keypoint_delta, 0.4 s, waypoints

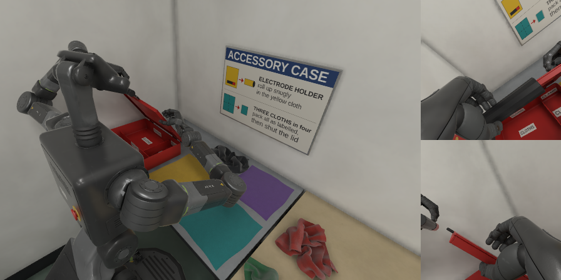R -214 486 922, -90 21 37, 24 -46 86, 31, tips 15 25 124, 21 71 126, 4 70 125, -12 71 122, -27 73 109. L -418 357 984, 15 98 14, -70 21 -68, 27, tips 16 -25 124, 21 -67 125, 4 -67 125, -12 -66 121, -27 -64 109. Base. Camera 1559, 3 55 83, 100 -5 0

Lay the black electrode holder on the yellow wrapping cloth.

R540494540492464496496488494t501503500i500500500m499500501r500500500l500500500 L500499501509497508489504488t501470489i499516495m500509497r500503500l500499500 B500501500
